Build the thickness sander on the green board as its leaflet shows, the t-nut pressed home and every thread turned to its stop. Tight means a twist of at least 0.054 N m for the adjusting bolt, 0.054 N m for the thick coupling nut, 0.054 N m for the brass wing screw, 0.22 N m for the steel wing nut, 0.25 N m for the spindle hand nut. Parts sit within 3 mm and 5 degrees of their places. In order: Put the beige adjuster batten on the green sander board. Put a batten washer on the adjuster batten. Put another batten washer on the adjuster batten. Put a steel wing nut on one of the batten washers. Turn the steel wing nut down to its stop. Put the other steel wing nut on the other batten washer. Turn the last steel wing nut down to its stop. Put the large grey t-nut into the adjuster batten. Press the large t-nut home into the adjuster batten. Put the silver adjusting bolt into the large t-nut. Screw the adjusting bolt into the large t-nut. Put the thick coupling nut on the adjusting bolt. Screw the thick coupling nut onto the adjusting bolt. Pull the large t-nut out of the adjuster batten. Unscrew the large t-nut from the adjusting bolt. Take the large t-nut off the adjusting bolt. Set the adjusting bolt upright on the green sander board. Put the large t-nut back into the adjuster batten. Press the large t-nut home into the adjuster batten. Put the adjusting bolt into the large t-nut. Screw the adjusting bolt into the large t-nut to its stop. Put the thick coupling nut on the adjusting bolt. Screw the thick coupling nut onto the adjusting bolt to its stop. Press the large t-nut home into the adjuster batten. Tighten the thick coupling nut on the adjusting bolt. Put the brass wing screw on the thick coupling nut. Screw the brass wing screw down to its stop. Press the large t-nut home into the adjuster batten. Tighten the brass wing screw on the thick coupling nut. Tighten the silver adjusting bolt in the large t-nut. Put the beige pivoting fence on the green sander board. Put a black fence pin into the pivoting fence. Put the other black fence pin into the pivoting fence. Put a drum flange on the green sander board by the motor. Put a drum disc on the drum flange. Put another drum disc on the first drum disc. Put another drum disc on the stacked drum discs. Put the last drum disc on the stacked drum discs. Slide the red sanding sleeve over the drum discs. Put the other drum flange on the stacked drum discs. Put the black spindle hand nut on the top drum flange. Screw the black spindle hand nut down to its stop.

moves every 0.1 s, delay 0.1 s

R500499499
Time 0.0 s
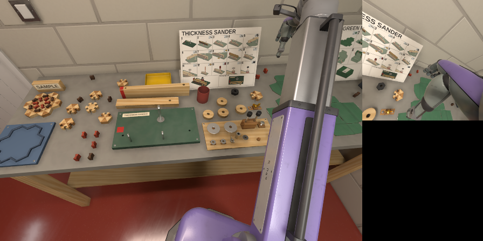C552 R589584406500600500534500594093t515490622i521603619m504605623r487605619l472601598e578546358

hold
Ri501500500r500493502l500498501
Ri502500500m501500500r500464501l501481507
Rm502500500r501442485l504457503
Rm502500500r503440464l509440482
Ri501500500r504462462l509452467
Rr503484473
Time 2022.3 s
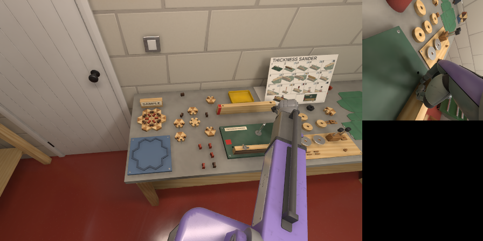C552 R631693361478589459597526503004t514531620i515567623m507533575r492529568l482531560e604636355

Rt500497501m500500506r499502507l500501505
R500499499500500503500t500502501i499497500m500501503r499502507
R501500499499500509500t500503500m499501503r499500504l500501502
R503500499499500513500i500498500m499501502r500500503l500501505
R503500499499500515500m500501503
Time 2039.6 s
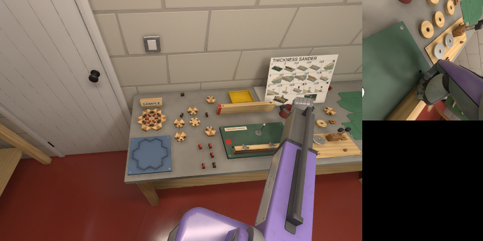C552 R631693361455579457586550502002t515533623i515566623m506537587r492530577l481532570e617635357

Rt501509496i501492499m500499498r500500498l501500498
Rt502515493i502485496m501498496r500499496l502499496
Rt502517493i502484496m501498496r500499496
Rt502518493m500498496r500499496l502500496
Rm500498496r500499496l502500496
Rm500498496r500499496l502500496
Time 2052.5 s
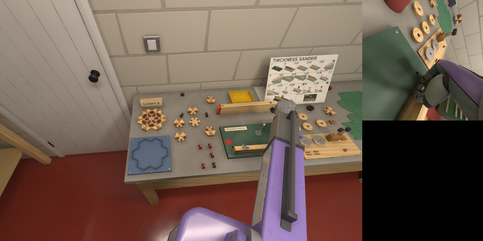C552 R631693360482590460598521503010t515527622i515568623m506537587r491531579l482532570e601637354

Rt500505500
R499499497t500505500i500498500
R500499498
Rt500500499
Rt500506497i500497499m500499499r500500498
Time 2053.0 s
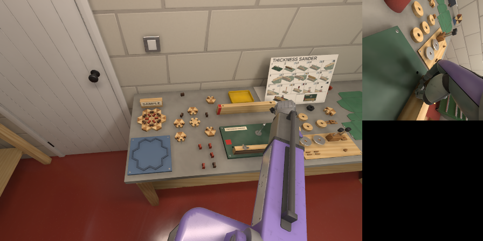C552 R631693360482590460598521503001t516534623i516564622m506537587r491531579l482532570e601637354

Rt501513495i502491498m500498496r500499496l500499497
Rt501518493i502485496l501499496
Rm500498496r500499496
Rm500498496r500499496l502499496
Rm501498496r500499496l501499496
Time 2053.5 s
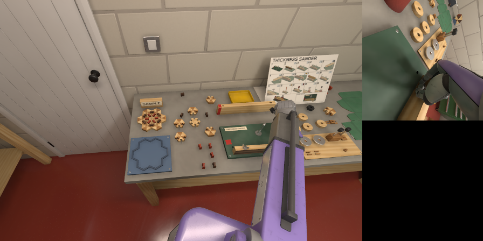C552 R631693360482590460598521503000t516535621i516562622m506534582r491530575l483531566e601637354

Rm501499496r500499496l501499496
Rm500499496r500499496l501499496
Rm500499496r500499496
Rm500499496r500499496l500500498
R500499498500500497500m500499496r500499496
R499499498501500492500
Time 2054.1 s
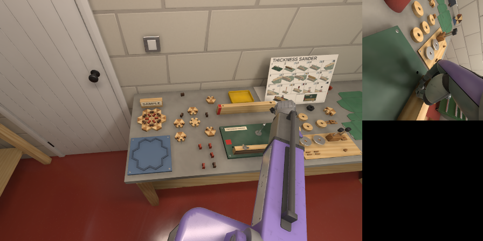C552 R631693360482590460598521503000t516535621i516562622m507532576r492529569l484530559e601637354

R498499498501500488500m500500497r500500496l500501499
R498499498501500486500
R499499498501500486500
R499499498501500488500t502515494m500501498r500500497
R500499498501500491500
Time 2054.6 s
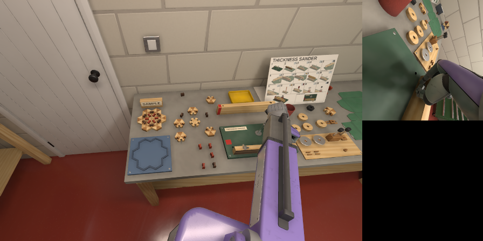C552 R630693360499592461600503503000t515536621i516563622m507532572r492528566l483531557e593640353

R500499498
hold
hold
hold
hold
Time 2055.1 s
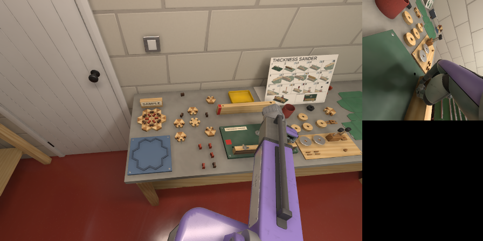C552 R630693360506592462600495504000t515536621i516563622m507533570r492528565l483531557e590642352

R501499498500500496500
R500499498500500492500
R499499498501500489500
R499499498501500489500t502514495r500501498l501500500
R499499498501500490500
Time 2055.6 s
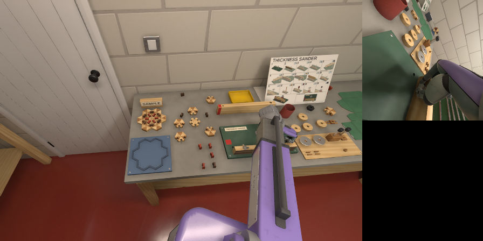C552 R630693360513591462599487504000t515536621i516563622m507533570r492528565l483531557e587644352

R500499498501500492500
Rt502513495i502484495
Ri502485496l500500501
R501499498500500499500
hold
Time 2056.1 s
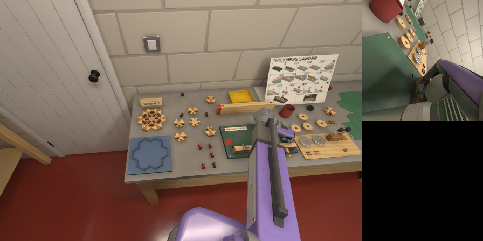C552 R630693360523590463597477503000t515536621i516563622m507533570r492529564l483531556e583647351

hold
R502499498500500504500t501507498i501492498r500500499
R502499498499500509500t499500500i500500499r500500501l501500500
R502499499499500509500t500499500i500501500r500500501l501500500
R502499499499501507500r500500499l500500499
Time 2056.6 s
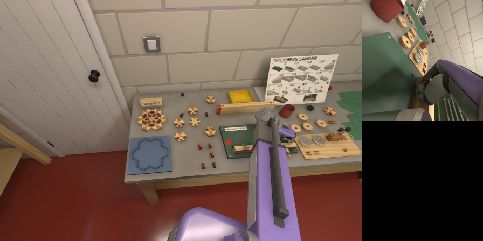C552 R630693360518591462598482504000t515535621i516563622m507533570r493529564l483531556e585645351

R502499499500501505500t500499500i500501501r500500499l499500500
R502499500500500505500t500499500l499500500
Rt500495500i500506500m500500501r500500501l500500501
Rt500489500i500509500m500502505r499501507l500500506
R500499499m500501510r499501509l501500509
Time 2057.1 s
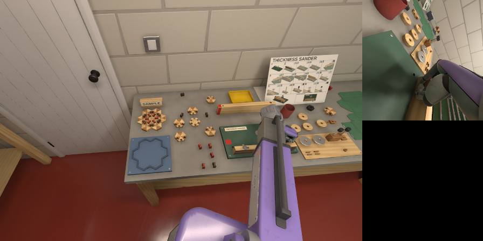C552 R630693360509592461600491504002t515532621i516566623m507533570r493529564l482531556e589643353

Ri499504500m499502512r499502510l500501510
hold
Rt500500501m500501503l500502504
R502500499499500508500m500501503r500501502l500501502
R504500500498501523500m500501503l500501502
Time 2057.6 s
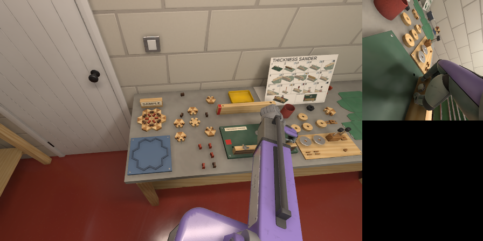C552 R630693360509592461600491504016t515522622i515573623m506535583r491531576l482532567e588643352

R505500501498501527500r500500501l500500502
R504499500499500517500i499500499m500501502
Rl500500502
Ri500499500
hold
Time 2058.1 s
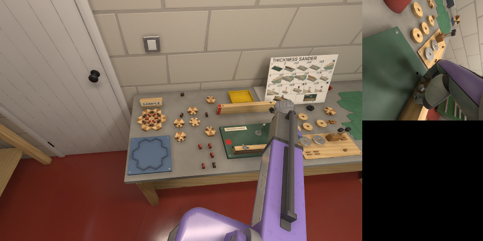C552 R631693361484590459598519503016t515523622i515573623m506537587r492531578l482532570e600638355

hold
hold
hold
R499497502
R499495503
R500494504
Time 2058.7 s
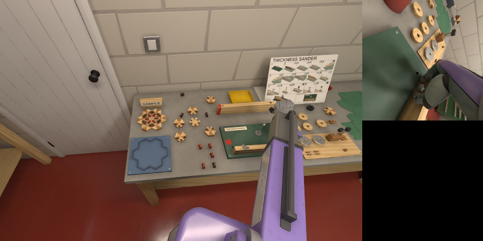C552 R630693361484590459598519503016t515523622i515572623m506537587r492531578l482532570e600637355

R500495504
hold
R500498501
hold
hold
hold
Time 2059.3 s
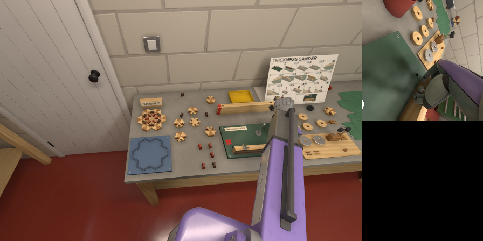C552 R630691363484590459598519503016t515523622i515572623m506537587r492531578l482532570e600636357

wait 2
R500502497501500495500
R499504495502500489500
R498505494502500485500
R498503494501500485500
R498501495501500489500
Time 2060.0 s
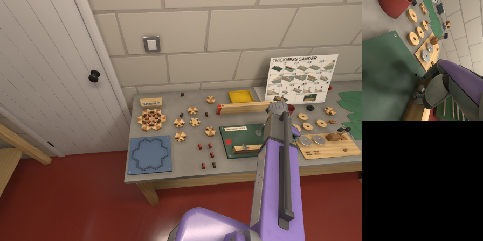C552 R630693362498592461600504503016t515523622i515572623m506537587r492531578l482532570e595639354

R499501496501500493500
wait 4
Ri500501500
hold
R500499499
hold
hold
R500499498t500504500i500496500
R500498498t500508500i500493500
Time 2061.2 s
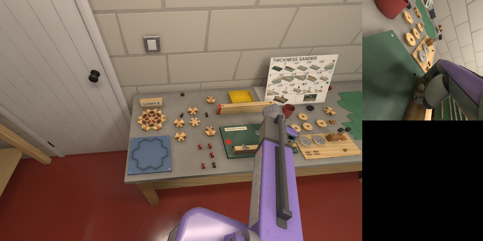C552 R630693361506592462600495503016t515523622i515572623m506537587r492531578l482532570e590642353

R500498498500500499500t500511500i501490499
Rt500505499i500493499
Rt500505499
hold
Ri499500500
Rt500498500
hold
Rt500501499i500502500
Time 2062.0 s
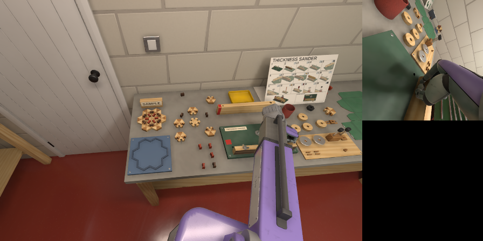C552 R630693360506592462600494504002t515532622i516564622m506537587r492531578l482532570e590642352

Rt500507498i500497499m500499498r500499497l501500499
Rt500509498i500496499m500498496r500499496l501499496
Rm500498496r500499496l502499496
Rt500505499m500498496r500499496l501499496
Rt500506498m500498496r500499496l501499496
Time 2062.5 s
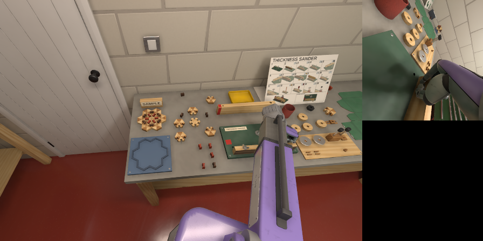C552 R630693360506592462600494503000t515535621i516563622m506535583r492530574l483531566e590642352

Rm500498496r500499496l501499496
Rm500499496r500499496l501500497
Rm500499496r500499496l501500498
Rm500499496r500499496l501501498
R501499500
Rm500500497r500500497l500501499
hold
Rm500500497r500500497
Rt501506498
